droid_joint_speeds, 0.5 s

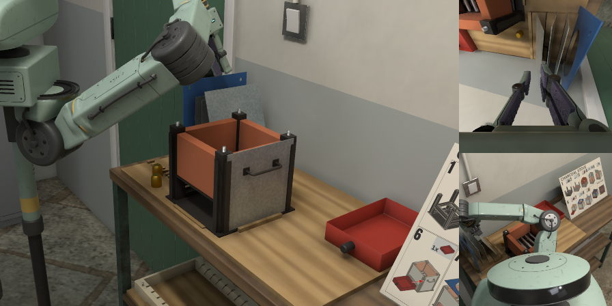R joints 20 122 -61 105 -77 108 -127, 595 269 272, 44 -1 -90, -56 78 -28, 18. Torso joints 605. Base. Camera 584 -1082 600, 3 92 -39, 100 -1 4

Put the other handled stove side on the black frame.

[-0.12, 0.01, -0.13, -0.02, -0.06, 0.02, 0.02, 0.85, -0.001, 0.000, 0.000, 0.000]
